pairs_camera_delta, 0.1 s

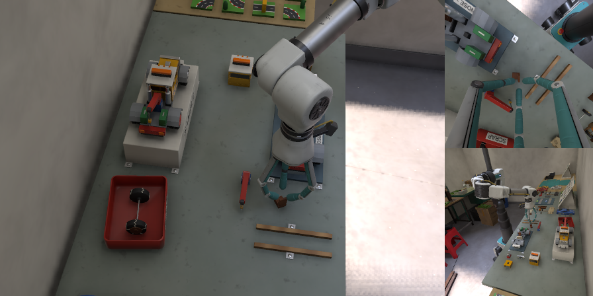R 127 93 1146, -3 62 79, -7 78 -62, 20, tips 0 -16 200, 14 8 200, -14 9 199. Camera 1016, 3 -61 -79

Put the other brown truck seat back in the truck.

position x=-1 y=+3 z=+4 rotation rx=-0.2 ry=+0.2 rz=+0.5 grip=-1 thumb thumb_x=+0 thumb_y=+0 thumb_z=+0 index index_x=+0 index_y=+0 index_z=+0 middle middle_x=+0 middle_y=+0 middle_z=+0
